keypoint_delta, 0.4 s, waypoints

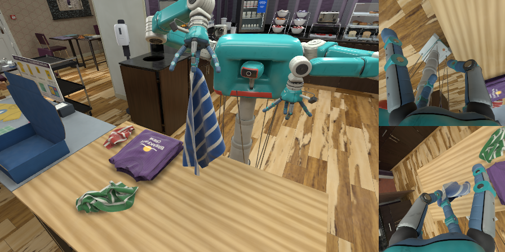R 11 198 630, -12 82 -56, 20 57 80, 0, tips 0 -7 125, 75 0 122, 0 4 127, -75 0 122. L 418 453 765, 0 100 0, -23 0 -97, 32, tips 0 23 123, 93 0 112, 0 -23 123, -95 0 110. Base. Camera 1590, -1 55 84, 100 2 0

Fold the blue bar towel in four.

R502500499499500500499500500t500528479i501500500m500457464r500500500 L501500501499500494501500503t500500500i503500497m500500500r498500498 B522507387
